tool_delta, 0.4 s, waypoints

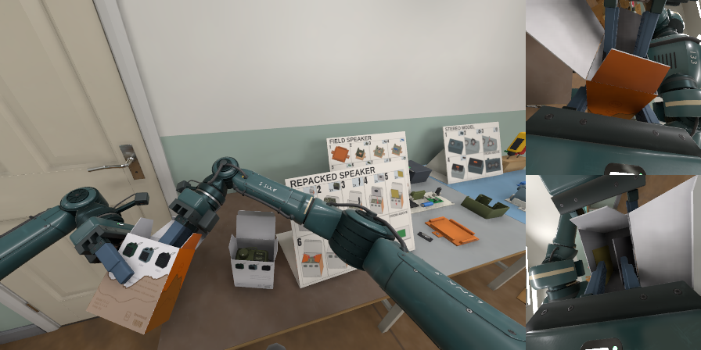R -186 296 202, -49 41 -77, 3 89 46, 27. L -225 316 185, 78 31 -54, -7 -82 -56, 65. Base. Camera 514, 0 51 86, 100 0 0

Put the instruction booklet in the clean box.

R498494504514501508500 L496510502490500488497
